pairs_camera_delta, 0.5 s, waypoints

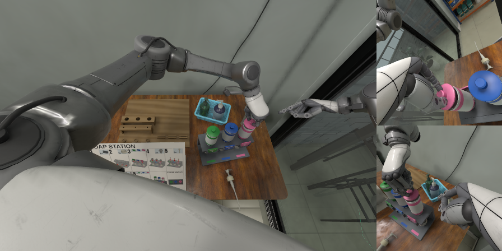R 452 -16 650, -48 70 53, -43 -71 56, 0, tips 27 85 103, 30 114 134, 5 43 70, -11 40 63. L 285 -18 681, 19 40 90, -48 -76 44, 6, tips 16 -35 134, 17 -65 135, 7 -48 67, -11 -47 60. Base. Head 22 58. Camera 846, 0 -53 -85

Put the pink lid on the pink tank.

R: position x=+0 y=+0 z=+0 thumb thumb_x=+0 thumb_y=+0 thumb_z=-1 index index_x=+0 index_y=+4 index_z=-2 middle middle_x=+0 middle_y=+0 middle_z=+0 ring ring_x=+0 ring_y=+0 ring_z=+1 | L: position x=-1 y=+3 z=+6 rotation rx=-1.0 ry=+0.3 rz=-0.2 grip=-6 thumb thumb_x=+2 thumb_y=-10 thumb_z=-3 index index_x=+1 index_y=+9 index_z=-3 middle middle_x=+0 middle_y=+0 middle_z=+0 ring ring_x=+0 ring_y=+0 ring_z=+0 | base forward=+0 left=+0 turn_left=+0.0
